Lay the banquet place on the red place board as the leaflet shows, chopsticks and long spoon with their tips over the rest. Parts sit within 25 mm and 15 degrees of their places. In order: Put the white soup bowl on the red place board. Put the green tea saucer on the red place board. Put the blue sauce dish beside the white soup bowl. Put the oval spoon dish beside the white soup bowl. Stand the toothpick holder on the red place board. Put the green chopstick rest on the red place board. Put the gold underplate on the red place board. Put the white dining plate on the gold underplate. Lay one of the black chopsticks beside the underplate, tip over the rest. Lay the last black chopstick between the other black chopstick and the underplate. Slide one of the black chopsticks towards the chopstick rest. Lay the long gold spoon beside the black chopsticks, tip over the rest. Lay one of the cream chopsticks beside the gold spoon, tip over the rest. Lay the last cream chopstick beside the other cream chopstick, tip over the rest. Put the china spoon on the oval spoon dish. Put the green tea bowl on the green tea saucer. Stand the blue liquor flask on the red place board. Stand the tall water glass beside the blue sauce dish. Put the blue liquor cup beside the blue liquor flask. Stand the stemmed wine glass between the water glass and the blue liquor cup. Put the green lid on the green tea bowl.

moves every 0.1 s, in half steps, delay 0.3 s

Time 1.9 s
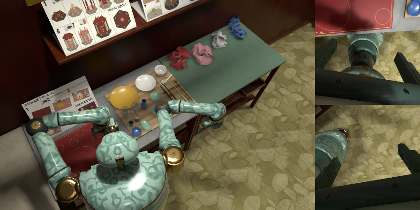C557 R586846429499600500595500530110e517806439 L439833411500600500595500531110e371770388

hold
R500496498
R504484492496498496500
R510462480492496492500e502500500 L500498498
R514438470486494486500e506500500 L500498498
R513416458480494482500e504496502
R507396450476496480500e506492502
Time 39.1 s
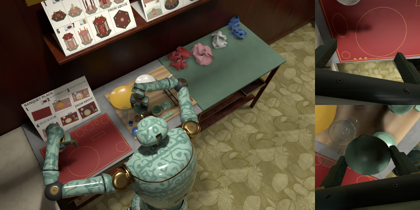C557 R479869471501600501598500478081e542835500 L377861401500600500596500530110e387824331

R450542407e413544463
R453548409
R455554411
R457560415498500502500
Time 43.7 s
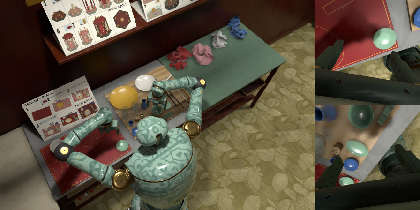C557 R511861477499600499598501478099e577828498 L440869433499600500600501497089e394810378

R583482573 L589548545502514500500
R583484573502502498500 L581558543502512498500
R577484569 L569564537502510498500
R561488553 L546558523502508498500e531550544
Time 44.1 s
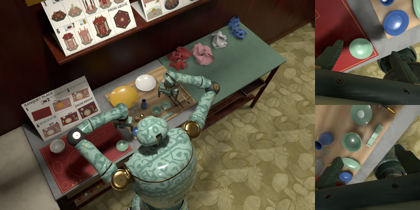C557 R529857493499600499598501479099e597828490 L460877443499600499599501487089e406812398

R543492537 L528544514e516540526
R522496520 L512524506502502500500e508522512
R508498506502500498500
hold
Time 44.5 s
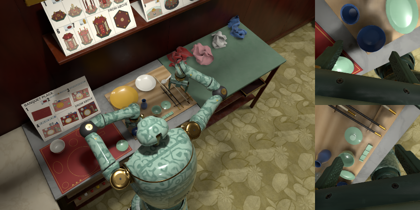C557 R545854506499600499598501478099e607830483 L475890451500600499598500479089e416821412

hold
L500500500
hold
hold
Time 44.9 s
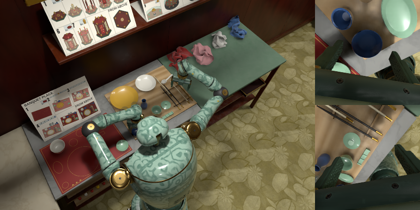C557 R548853509500600500598500478099e608830482 L477893452500600500598500478089e417824413

L498500500
hold
hold
hold
L500514496
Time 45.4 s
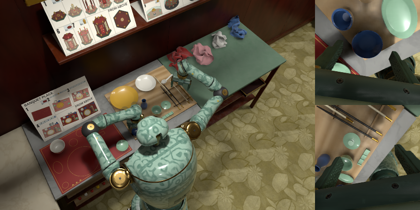C557 R548853509500600500598500478099e608830483 L476893452500600500598500478089e417824413

L498530492
L496536494
L498532498
L500528498
L502522498
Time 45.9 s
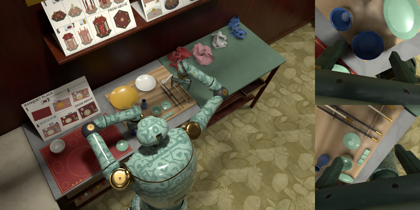C557 R548853509500600500598500478099e608830483 L476896451500600500598500478089e417826413

L502512500
hold
hold
L500498498500500498465
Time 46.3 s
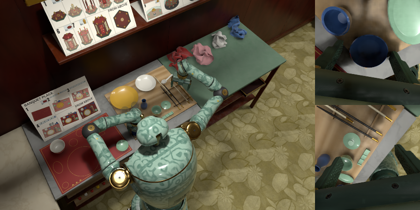C557 R548853509500600500598500478099e608830483 L476903451500600500598500478089e417831414

hold
L500500498
hold
hold
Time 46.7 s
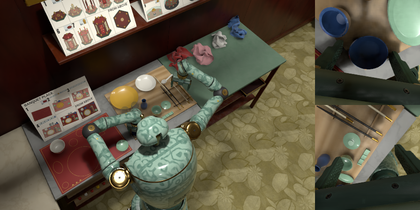C557 R548853509500600500598500478099e608830483 L476903451500600500598500478078e416831414

hold
L494476498
L482454496
L452448491
L422454483
L404464482
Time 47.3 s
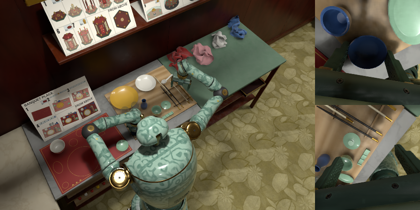C557 R548853509500600500598500478099e608830483 L475901451501600500598499478067e416830413

L398476480500498502500
L396484480
L394490480
L394494480
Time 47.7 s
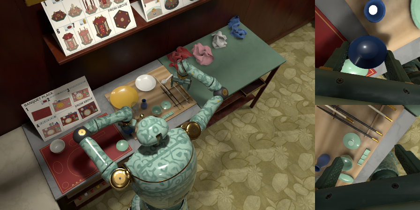C557 R548853509500600500598500478099e608830483 L461892448501600500598499478067e405824403

L394496478
L396498478
L396502480
L394504480
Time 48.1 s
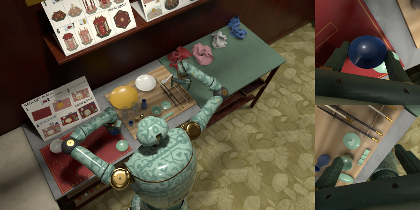C557 R548853509500600500598500478099e608830482 L435889444501600501598500478067e392825383

L396506480
L396508480
L396510480
L396512480
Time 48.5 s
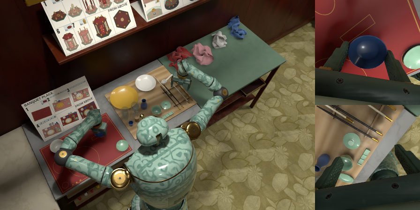C557 R548853509500600500598500478099e608830482 L412890440501600500598500478067e386829370

L398516480500500502500
L402522480
L410524483
L430524487
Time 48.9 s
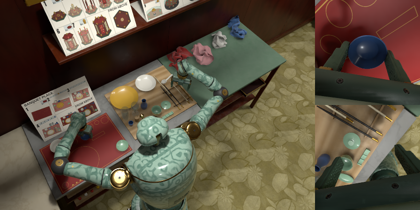C557 R548853509500600500598500478099e608830482 L389892436501600500598499478067e384834363

L456522491
L480512496
L494504498500500502500
L500498500
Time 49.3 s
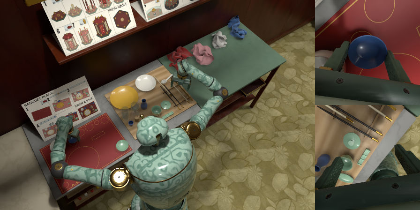C557 R548853509500600500598500478099e608830483 L373897433501600500598499478067e384837361

L502498500
hold
hold
L504508500
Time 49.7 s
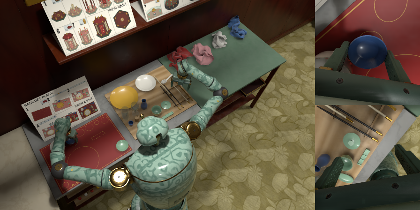C557 R548853509500600500598500478099e608830483 L370899432499600500598501478067e384838361

L508518500500500498500
L506522500
L502520500
L502516498
L502510498
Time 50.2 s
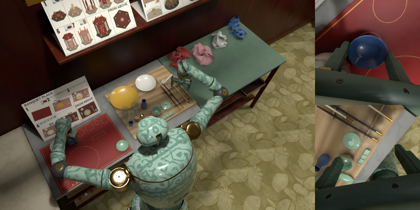C557 R548853509500600500598500478099e608830483 L371901432500600500598500478067e384839361

L500506498
L500502500500500500519
hold
hold
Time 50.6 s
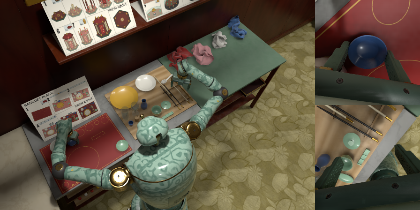C557 R548853509500600500598500478099e608830483 L371905432500600500598500478067e384841361

hold
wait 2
L500474498
L504446500
L516428504500498500500
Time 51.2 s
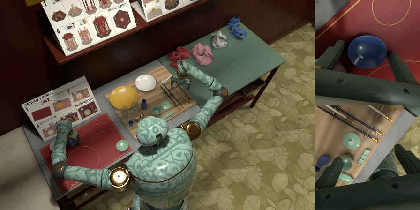C557 R548853509500600500598500478099e608830483 L371905432500600500598500478086e384841361

L534426509500494500495
L560434517500490500500
L580446523498486500500
L592456527498482500500
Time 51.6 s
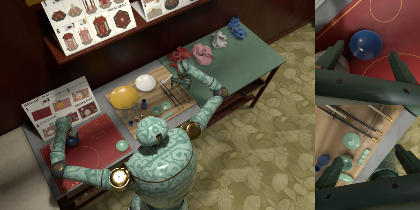C557 R548853509500600500598500478099e608830483 L373895433500600500598500479086e384837361

L596464526500480500500
L598472526500482500500
L600476528500482498500
L602480528500482498500
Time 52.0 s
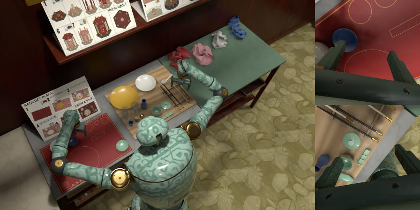C557 R548853509500600500598500478099e608830483 L389883437500600500599500489081e385829365

L602482528500482498500
L600484528500482500500
L602488528500482500500
L602490526500482498500
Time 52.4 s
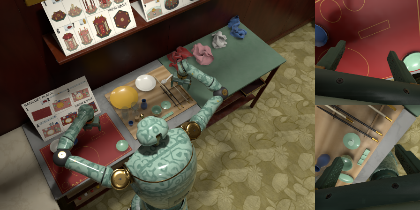C557 R548853509500600500598500478099e608830483 L410878443500600500600500503081e389822374

L600492526502480498500
L602496528502480498500
L602498528502482500500
L602502528500482500500
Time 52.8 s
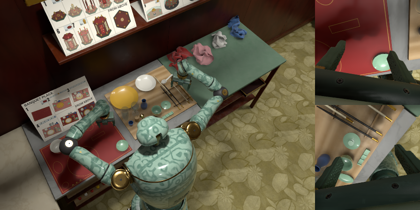C557 R548853509500600500598500478099e608830483 L432875449499600499599501517081e397815387

L602504528500482498500
L600510528502482498500
L600516528502482500500
L598522528502482500500
